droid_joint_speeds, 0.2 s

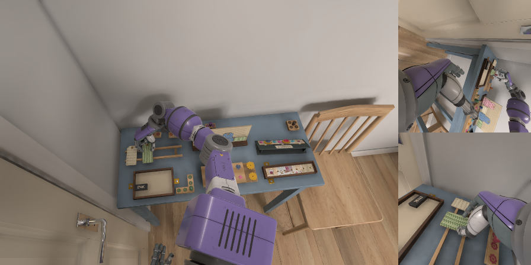R joints 37 55 -4 57 97 -73 -49, 438 -469 35, -14 33 -93, 92 39 0, 17, tips 16 24 124, 16 68 125, 6 45 65, -10 42 58. L joints 12 35 -61 122 11 -18 137, 211 -111 64, 1 -99 14, -57 11 81, 96, tips 15 12 123, 21 -106 124, 4 -106 125, -13 -107 122. Torso joints 464. Base. Camera 89 -126 979, 14 -46 -88, -96 -29 0

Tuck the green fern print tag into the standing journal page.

[-1.58, 0.37, 1.13, 1.52, -0.15, 0.49, 0.52, 0.98, -0.003, -0.030, 0.008, -0.009, 0.034, 0.013, 0.000, 0.000, -0.006, 0.000, 0.000, 0.000, 0.01, 0.00, -0.01, -0.02, 0.01, 0.01, 0.00, 0.00, 0.000, 0.000, 0.000, 0.000, 0.000, 0.000, 0.000, 0.000, 0.000, 0.000, 0.000, 0.000, 0.002, 0.000, 0.000, 0.00]
